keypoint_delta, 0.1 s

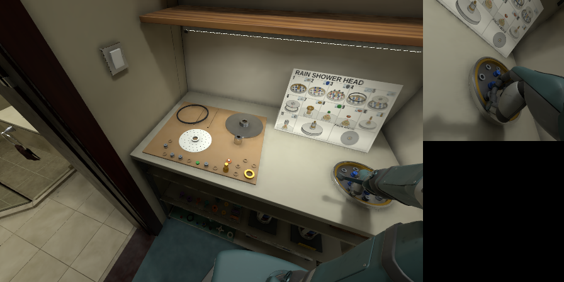R 526 566 298, 7 100 -1, 70 -4 71, 0, tips 18 40 104, 21 50 105, 6 43 65. Base. Camera 581, 0 71 70, 100 0 0

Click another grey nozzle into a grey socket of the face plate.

R500508499495500492501500499t500502500i499499500m500500501 B500500500
